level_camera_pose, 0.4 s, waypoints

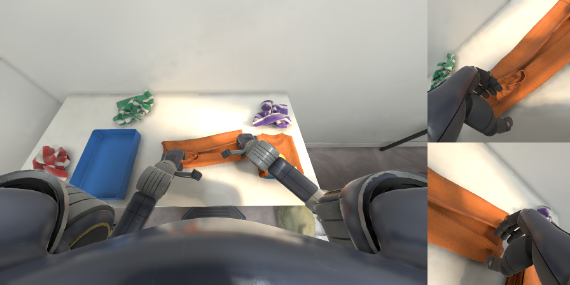R 120 585 271, 0 100 -1, -5 1 100, 39, tips 15 20 124, 21 73 125, 4 74 125, -12 73 122, -28 74 109. L -135 575 196, 0 100 0, 1 0 -100, 52, tips 15 -13 124, 21 -79 125, 4 -80 125, -13 -80 122, -27 -82 109. Base. Head 0 62. Camera 661, 0 88 47, 100 0 0
R530646318500600499495501600039t500500500i500500500m500500500r500500500l500500500 L466644299500600500501500400052t500500500i500500500m500500500r500500500l500500500 B500500500 E500500

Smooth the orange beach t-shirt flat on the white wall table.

R529649330500600500489500599015t501520496i499488498m500492499r500497500l500497500 L465645306500600500501500400049t500499500i500501500m500501500
